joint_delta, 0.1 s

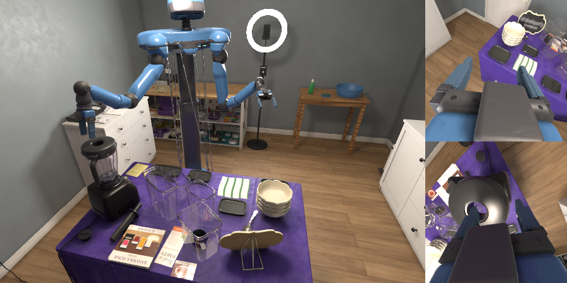R joints 42 57 69 3 -112 14, 573 -647 469, 21 -12 -97, -81 -58 -10, 77. L joints 60 -1 133 54 -94 -43, 421 444 412, 87 -11 -48, -12 -99 0, 94. Torso joints 792. Base. Camera 1757 -350 1017, -83 25 -50, 30 95 -2

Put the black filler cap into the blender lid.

R544519474585500599500 L499499501499501500500 B500500500
